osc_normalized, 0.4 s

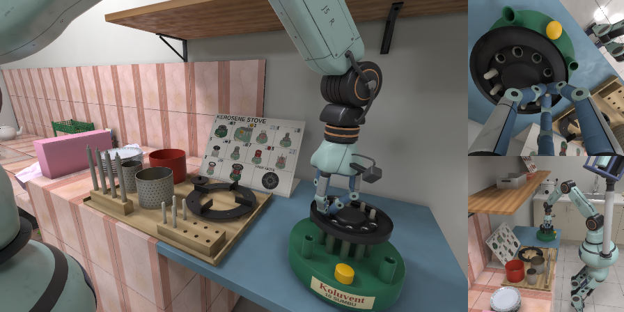R 412 -347 154, 1 0 -100, -18 98 0, 4, tips 0 -7 146, 10 5 145, -9 6 146. Base. Camera -50 -365 406, 83 45 -32, 48 -88 1

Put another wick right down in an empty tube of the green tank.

[-0.003, 0.011, 0.114, 0.000, 0.000, 0.000, 0.73, 0.000, -0.098, 0.015, 0.089, 0.046, 0.018, -0.081, 0.044, 0.017, 0.000, 0.000, 0.000]
